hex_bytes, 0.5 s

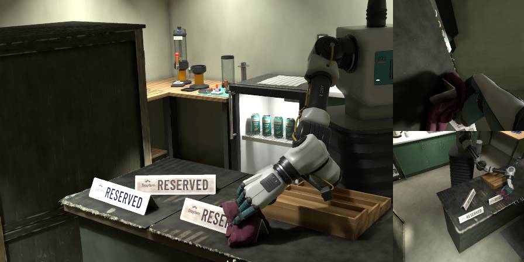R 91 558 1240, -49 76 42, -66 -1 -75, 24, tips 9 21 123, 14 75 125, 6 45 63, -10 42 56, -22 42 51. Base. Camera 600, -1 26 97, 100 5 0

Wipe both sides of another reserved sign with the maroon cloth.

8A47FC77B8007F9800E91800800800800800800800800800800800800800800800801801804
